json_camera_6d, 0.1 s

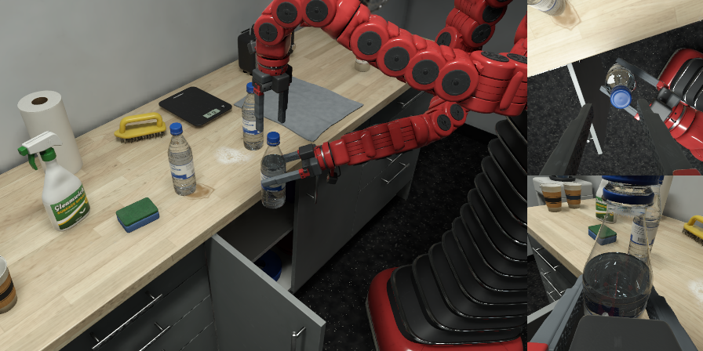R 8 -6 1203, -94 26 23, 1 -64 77, 61. L 17 -126 1096, -2 76 65, 82 -36 45, 52. Camera 1797, -1 -76 -64
{"right": {"position": [0.008, -0.006, 1.203], "rotation": [-0.350, -0.719, -0.600, 0.006, -0.643, 0.766], "gripper": 0.061}, "left": {"position": [0.017, -0.126, 1.096], "rotation": [-0.576, -0.541, 0.613, 0.817, -0.363, 0.448], "gripper": 0.052}}

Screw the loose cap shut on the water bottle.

{"right": {"position": [0.009, -0.006, 1.202], "rotation": [-0.350, -0.719, -0.600, 0.004, -0.642, 0.767], "gripper": 0.056}, "left": {"position": [0.024, -0.125, 1.102], "rotation": [-0.611, -0.507, 0.608, 0.791, -0.402, 0.461], "gripper": 0.052}}
